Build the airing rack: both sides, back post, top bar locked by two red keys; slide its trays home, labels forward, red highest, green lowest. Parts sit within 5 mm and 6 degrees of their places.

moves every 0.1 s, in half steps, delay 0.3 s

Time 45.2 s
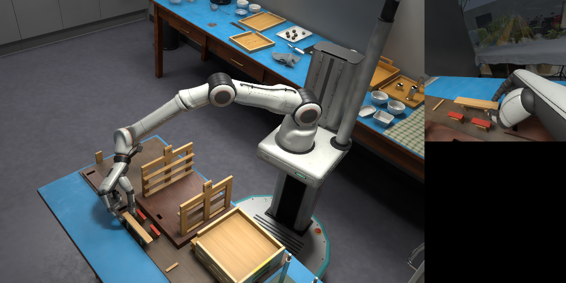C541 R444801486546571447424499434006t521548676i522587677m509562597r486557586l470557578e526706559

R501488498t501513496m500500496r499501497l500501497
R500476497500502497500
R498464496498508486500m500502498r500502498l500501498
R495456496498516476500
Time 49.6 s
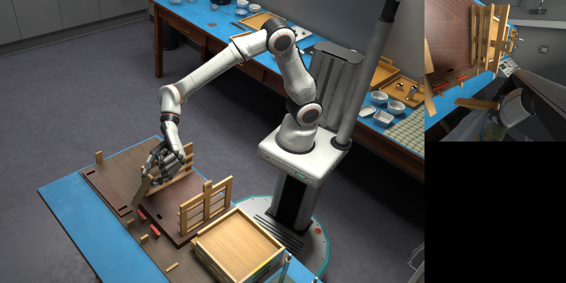C541 R470751485438554443576521438007t519548676i522588677m509564589r485561580l469559572e569651562

R517536510500514477500
R513532510500506490500
R508518506500502497500
R503504502
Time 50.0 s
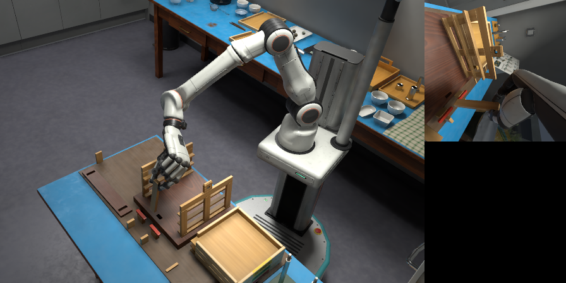C541 R475760488446569452567501426007t518547676i522587677m509564589r485561580l469559572e567653561

Rt502513496i502488496
hold
hold
hold
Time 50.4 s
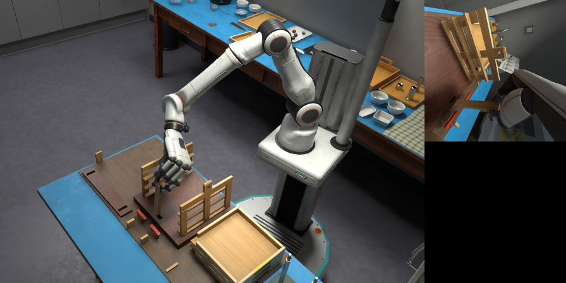C541 R476763489447570453566500425007t518547676i522587677m509564589r485561580l469559572e566653561

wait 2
R499496502
hold
R502498501
hold
Rt503513496l501499502
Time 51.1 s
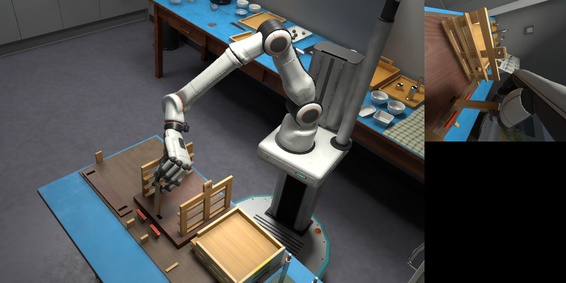C541 R476763489447570453566500425007t518547676i522587677m509564589r485561580l469559572e566653561

hold
hold
Rl501499502
hold
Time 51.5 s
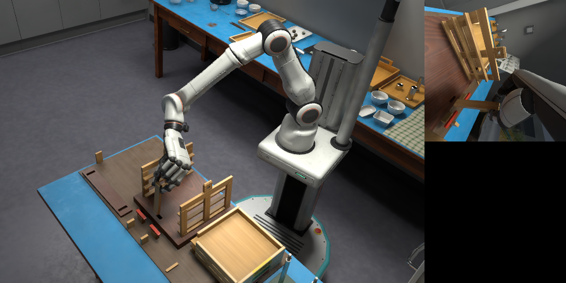C541 R476763489447570453566500425007t519548676i522587677m509564589r485561580l469559573e566653561

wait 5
R502500501498504499500
R503504502498506496500
R504508505498508493500
R502508504496508492500
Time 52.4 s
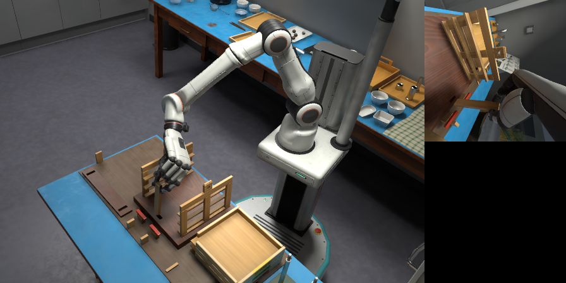C541 R476763489446570453566499424007t519548676i522587677m509564589r485561580l469558574e566653561

R502508504496506495500
R503510502
R502510501
R503508500
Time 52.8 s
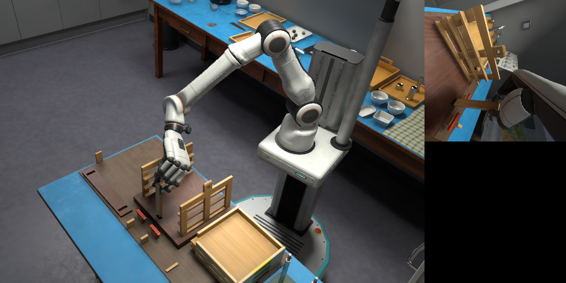C541 R476765490448572454561495421007t519548676i522587677m509564589r485561580l469558574e565654562

R502508501
R502510501
R502510501
R502510501
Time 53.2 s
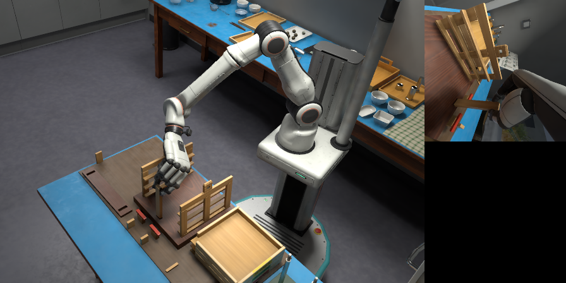C541 R476768490447572454561494421007t519548676i522587677m509564589r485561580l469558574e564654561

R502508501
R502508501
R503510500
R503510500
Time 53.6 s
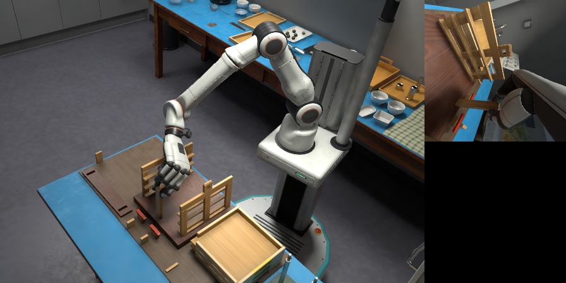C541 R476770490447572454561494421007t519548676i522587677m509564589r485561580l469558574e562655561

R502510501
R502508501
R502506501
hold
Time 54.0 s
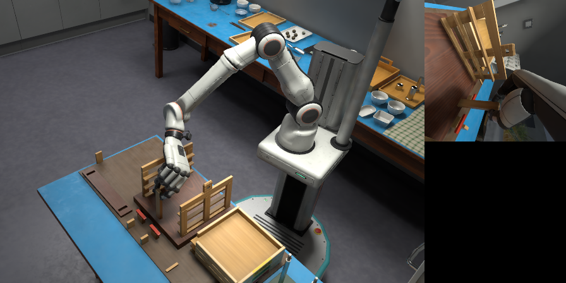C541 R476773490447572454561494421007t519548676i522587677m509564589r485561580l469558574e561656561

hold
Rt502509497i501491497l500499501
Rt500503499i500497499l500500501
Rt500499500i500501500l500501500
Rt500499500i500501500l501501500
Rt500498500i500502500l501500500
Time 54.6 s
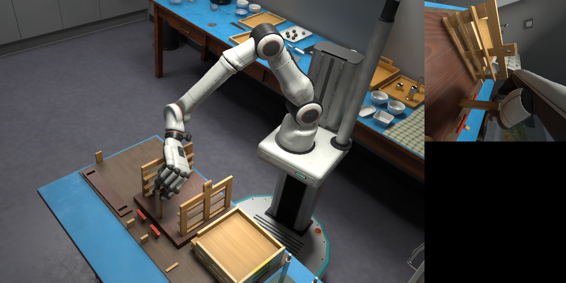C541 R476774490447572454561494421008t518547676i522588677m509564589r485561580l468557575e560657561

Rt500498500i500502500
Rt501498500i500502500
Rt501496500i500502500m500500503r500499502l501500502
R502494501t502496501i499502501m500501506r500500505l500500504
R502478501t502496501m500499507r500499506l501499505
R500458503t502498501i500501501m499498510r500499504l501500504
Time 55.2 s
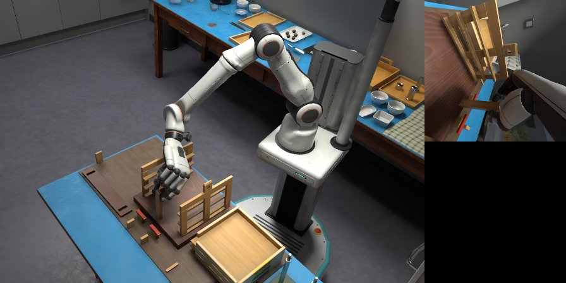C541 R476774490447572454561494421013t518543676i522591677m509564590r485561581l469558575e560657561

R498436506m499498508r501496506l501500502
R496422509m499499507r501497505l501500502
R490414513500498500500m500500503r500498505l500500502
R489420514500498503500m500500503l500500502
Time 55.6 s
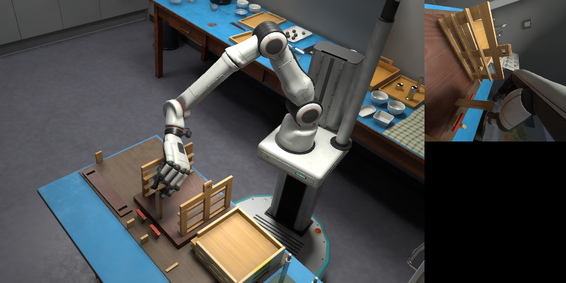C541 R476766490447571454561495421017t521539677i522594678m509562601r486559588l469557580e564654562

R488434513i499500500r500500503l500500502
R493456510
R496478505l501499501
Rl501499501
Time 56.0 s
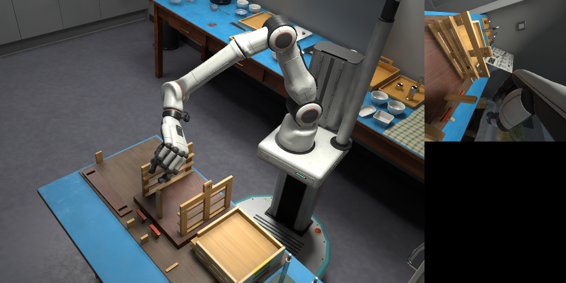C541 R473749493447571454562496422017t521539677i522594678m509561605r486556593l469557583e571650564

hold
hold
hold
hold
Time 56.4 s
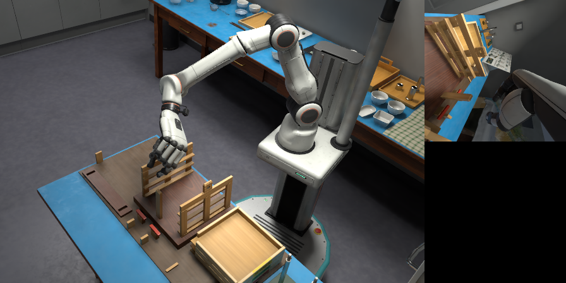C541 R473746494447571454562495422017t521539677i521594678m509561605r486557594l470556584e572650565

Ri501500500
hold
hold
Rt500499500i499502500
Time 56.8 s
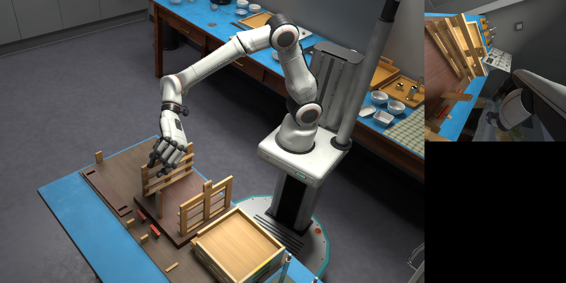C541 R473746494447571454562495422017t521539677i522595678m509561605r486557594l470556584e572650565

Rt500488502i498514502
Rt500470503i498532502
Rt501457500i500545498
Rt501460497
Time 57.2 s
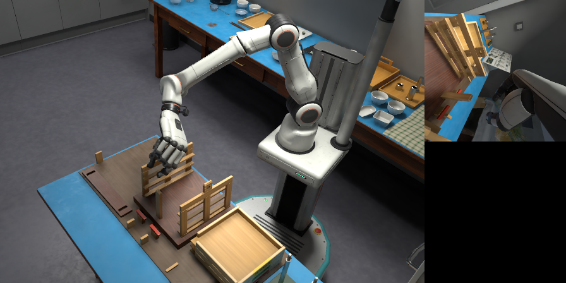C541 R473746494447571454562495422023t521536677i522599679m509562606r486557594l470556584e572650565

Rt501474496i501521496
hold
hold
hold
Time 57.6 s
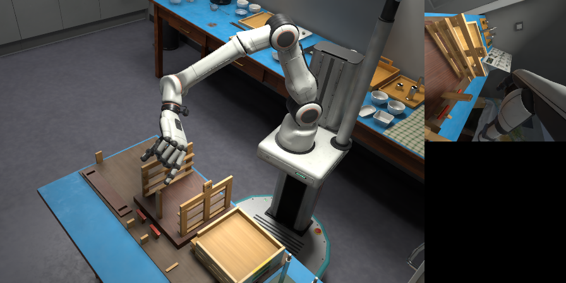C541 R473746494447571454562495422094t521488676i521645677m509562606r486557594l470556584e572650565

R498490499501494508500t500506501i500496501
R494480498504488518500t500511501i500490501
R488476499508482533500t500513501i500487501
R482476501510474547500t500513500i500489500
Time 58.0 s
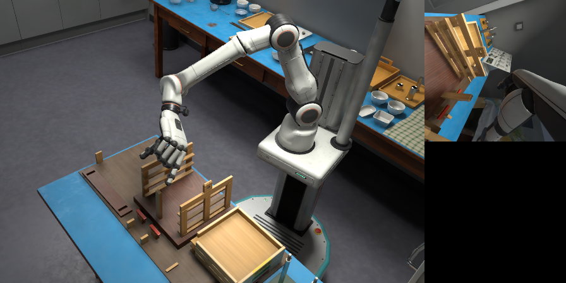C541 R472745493446570453563497423096t522486676i522646677m509562606r486557594l470556584e572649565

R476478502511466556500t500512500i500490500
R469482502514464558500t500512500i500489500
R465486504514462561500t500513500i500489500
R465492506514464558500t500512500i500489500
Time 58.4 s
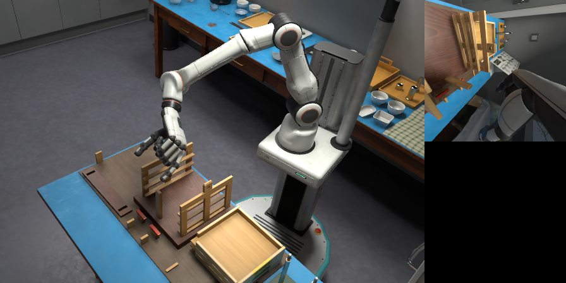C541 R468740493435553446573525437071t522504677i522630678m509562606r486557594l470556584e574648565

R460498510514462558500t500509499i500489496
R459500512517460558500t500508494i500489490
R458504513517460558500t500509486i500491488
R458508513517460558500t500508485i500496491
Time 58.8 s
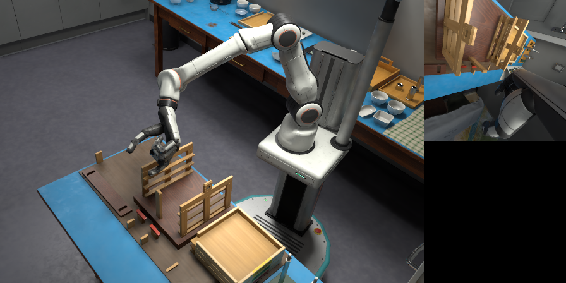C541 R459737493434529431568563463048t522518676i522614677m509562606r486557594l470556584e572650565

R458512513518460556500t500503492i501496491
R456514515520460557500t501509493i502491491
R455516516519460554500t501502496i501497494
R457520518520458553500t500499497i500502500
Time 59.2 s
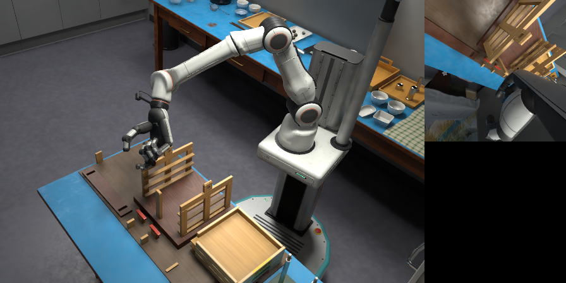C541 R450738495450514415541591491033t522529661i522604663m509562606r486557594l470556584e565653565

R457522518520458553500t499496500
R456524519522458554500i499502502
R458526519523458552500
R460528520523458552500
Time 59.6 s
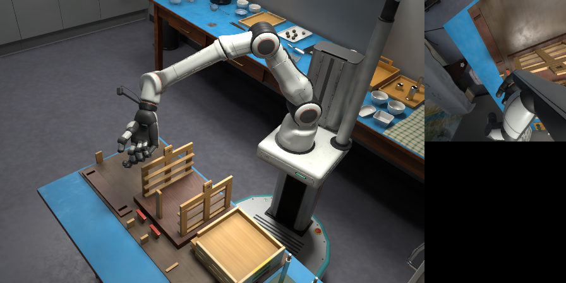C541 R441742498475512404500599512031t522530658i523603659m509562606r486557594l470556584e555660566

R460532520523456552500
R463534520523456550500
R467536518524458548500
R467536518526456549500
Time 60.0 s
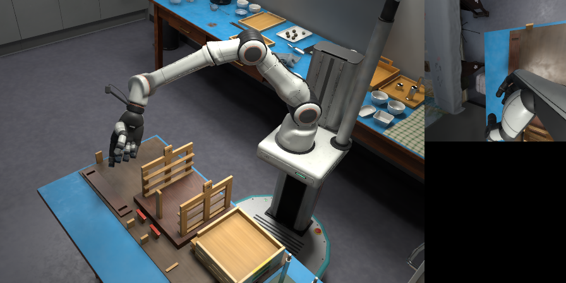C541 R433750502502525403455587521031t522529658i522603660m509562606r486557594l470556584e546668566

R470538517527456548500
R471544518528456546500
R477548518528454546500
R480548517528454546500
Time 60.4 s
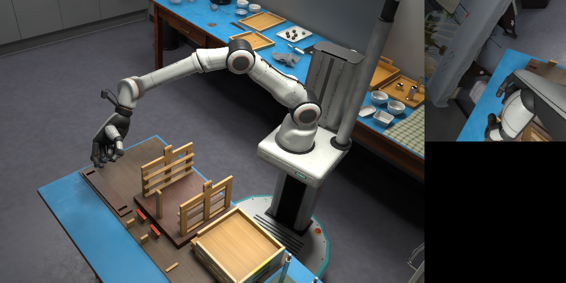C541 R426760507522547415422561513031t522530658i522603660m509562606r486557594l470556584e538678567

R482550517528454546500
R485554516529454544500
R490558517530454543500
R492560517533452542500
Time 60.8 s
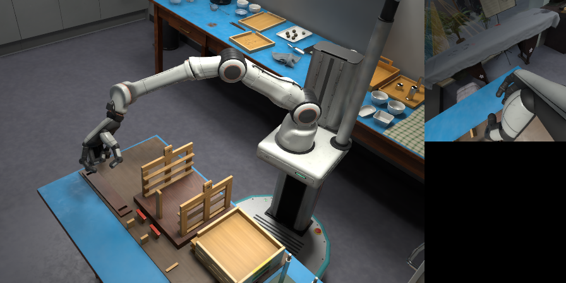C541 R421773512529573438405529490031t522530658i522603660m509562606r486557594l470556584e532687566

R498564516532452541500
R501564516533452540500
R505566516532454537500
R508558513528460533500
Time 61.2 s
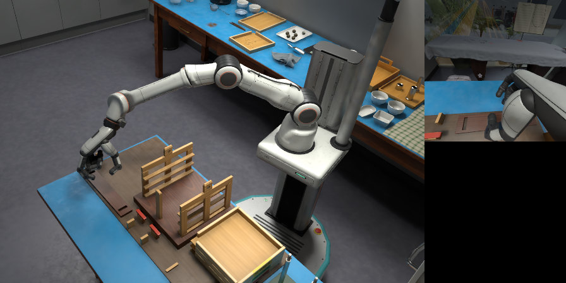C541 R418788517520593467409505459031t522530658i522603660m509562606r486557594l470556584e530692565

R509554512519472522500
R507540508507488510500
R504522505
R503504502502500501500
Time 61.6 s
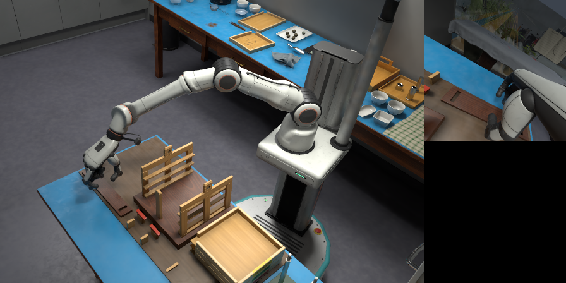C541 R418802521503600491425496434031t522530658i522603660m509562606r486557594l470556584e529694563

hold
hold
hold
hold
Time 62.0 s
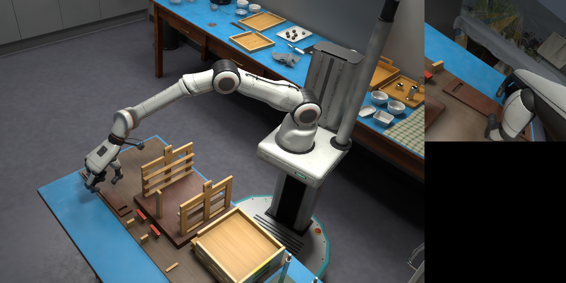C541 R418805522501600493426496433031t522530658i522603660m509562606r486557594l470556584e529695563

R503496500
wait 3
R503512500
R503526500
R503528500497502500500
R503518500
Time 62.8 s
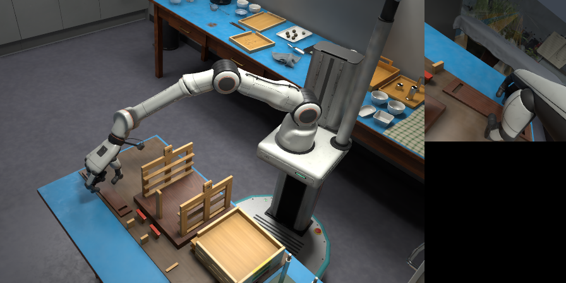C541 R418806522502600493426496433031t522530658i522603660m509562606r486557594l470556584e529696563

R503510502
hold
hold
R503496500
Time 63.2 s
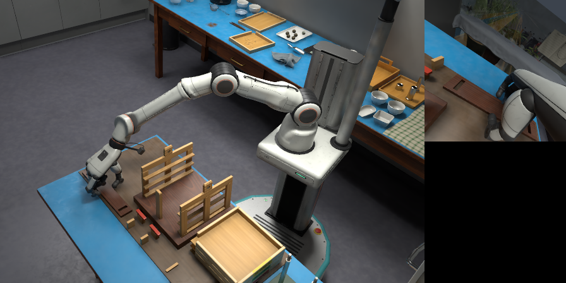C541 R418811522502600491425495434031t522530658i522603660m509562606r486557594l470556584e528698563

Rt501504496i501497496
Rt502506496i501495496
hold
Rt500498501i501495500
Rt499500502i500497499m500500499r500501499
Rt499505501i501494498m500500496r500501496l500500497
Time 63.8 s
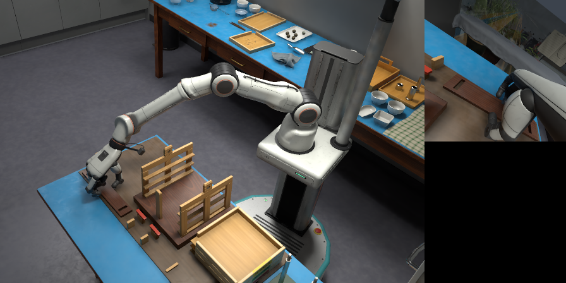C541 R418811522501600491425495434026t524533655i523600656m509562606r486557594l470556584e528698563

Rt500511498i501492496m500499495r500500496l501500496
Ri502491496m500500495r500500496l501501496
Rt501511496i502489496m500500495r500500496l501501496
Rm500500496r500500496
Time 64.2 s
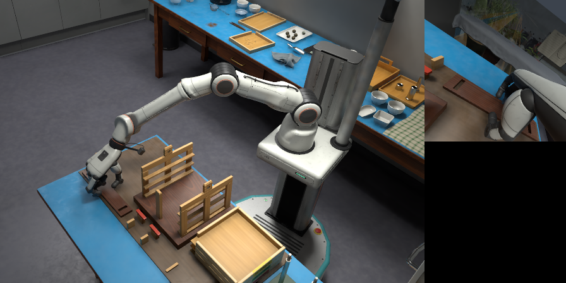C541 R418811522501600491425495434026t523533656i524599657m509561602r486557591l470556582e528698563

Rm500500496r499501496l500501497
Rm500500496r499501496l500501497
Rm500500496r500501496l500501497
Rm501500496r500501496l500501497
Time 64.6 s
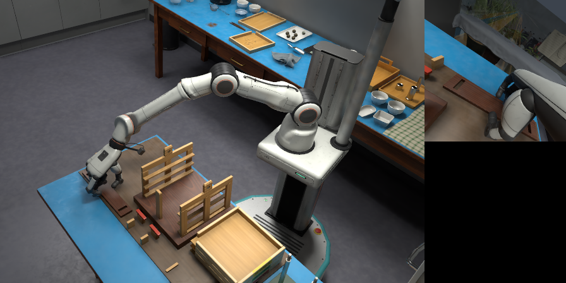C541 R418811522502600491425495434026t523533656i524599657m509561596r486557586l470557577e528698563

R502492501
R502488501m500501497r499502498l500501498
R503480500
R504472498m500502498r500502499
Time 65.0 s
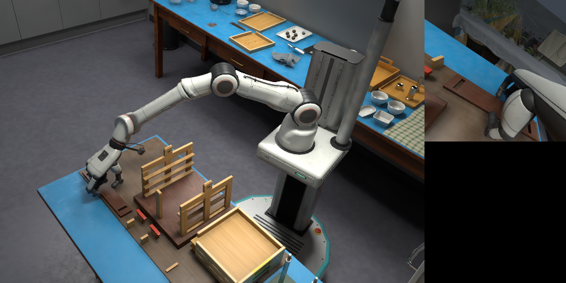C541 R418811522502600491425495434026t523533656i524599657m510561591r486558581l469559574e528698563

R504452495
R504432491
R510408483
R521400476
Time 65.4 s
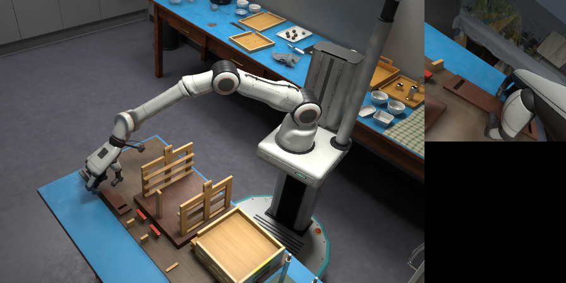C541 R418805521501600491425495434027t523533656i524599657m509563589r486560580l469560572e529695563

R534394471
R544400471
R556404472
R565410474
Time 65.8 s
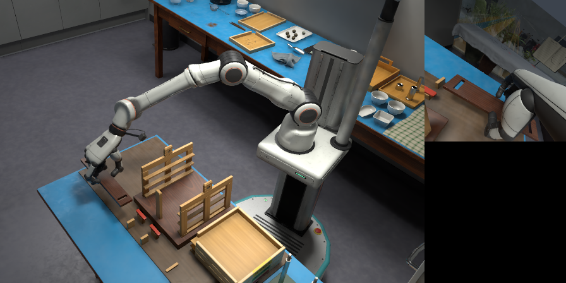C541 R422785517501600491425495434027t523533656i524599657m509564589r486561580l469560572e536681562

R574414475
R580420480
R586426482
R589432484501500496500
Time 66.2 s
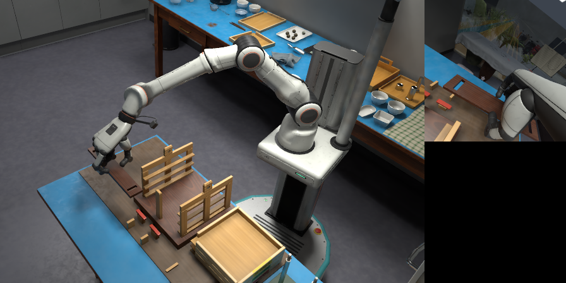C541 R435766511500600491425494434027t523533656i524599657m509564589r486561580l469560572e550665561

R595438486
R602444491
R602452497
R606458499
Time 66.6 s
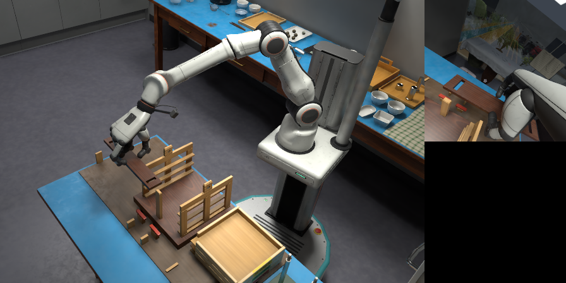C541 R455751507501600491425495434027t523533656i524599657m509564589r486561580l469560572e569651562

R608468503
R611478508
R606494512
R591510515
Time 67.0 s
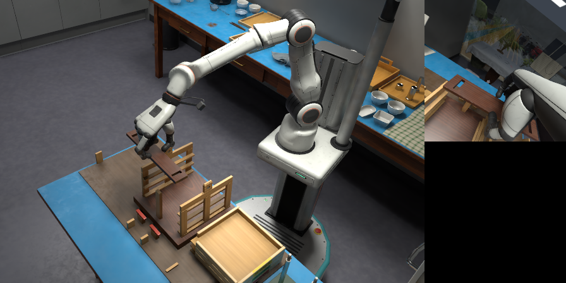C541 R477742507500600491425494435027t523533656i524599657m509564589r486561580l469560572e590643566

R564524515501500496500
R536530509
R515520504
R503506502
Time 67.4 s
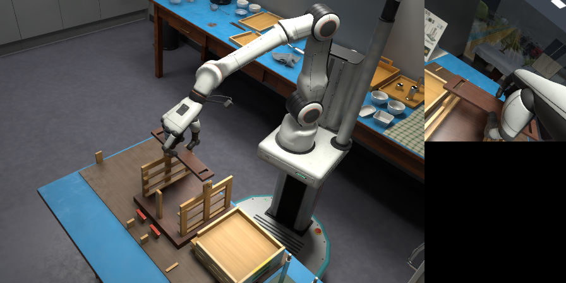C541 R496744510501600491424495435027t523533656i524599657m509564589r486561580l469560572e607640571

hold
hold
hold
hold
